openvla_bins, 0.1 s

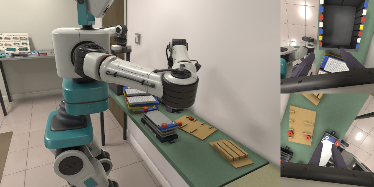R 138 62 809, -3 93 37, -69 25 -68, 32. L -125 -159 1261, -3 93 38, 77 -22 60, 91. Base. Camera 500, 2 -93 -37

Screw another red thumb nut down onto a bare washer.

135 126 134 130 93 114 64 128 128 128 128 128 128 181 128 128 128
